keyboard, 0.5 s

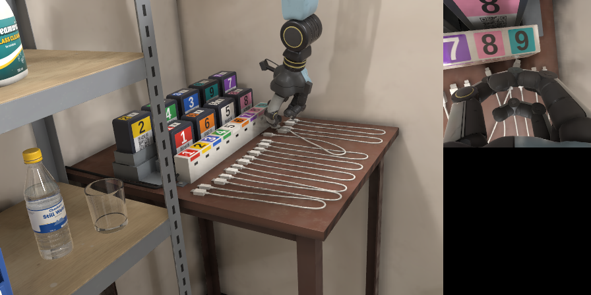R 136 446 1296, -17 93 33, 69 -13 71, 24, tips 0 -25 158, 30 -25 119, 0 22 160, -30 -25 119. Base. Camera 484, -3 37 93, 100 9 0

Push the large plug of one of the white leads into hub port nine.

> d4 w4 x1
